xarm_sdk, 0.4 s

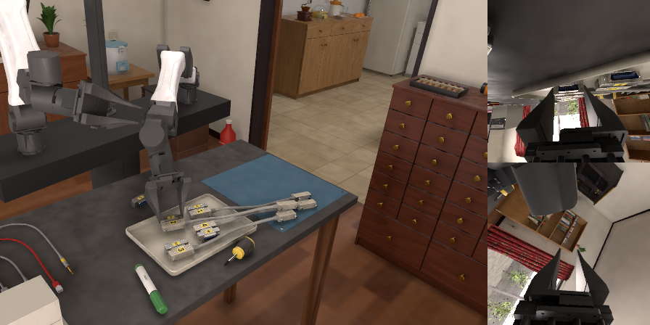R 439 -247 293, 90 44 -2, -19 42 89, 29. L 474 -186 18, 64 -33 -70, 49 87 4, 54. Camera 1087 -762 617, -51 73 -46, 79 60 8
right.set_servo_cartesian([438.8, -247.3, 292.6, 91.0, 27.7, 116.5])
right.set_gripper_position(330)
left.set_servo_cartesian([474.4, -185.8, 18.3, 176.4, 45.6, 147.9])
left.set_gripper_position(612)

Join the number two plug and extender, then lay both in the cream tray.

right.set_servo_cartesian([438.7, -247.3, 292.4, 91.0, 27.7, 116.5])
right.set_gripper_position(328)
left.set_servo_cartesian([476.1, -188.4, 17.6, 176.9, 46.3, 148.3])
left.set_gripper_position(499)
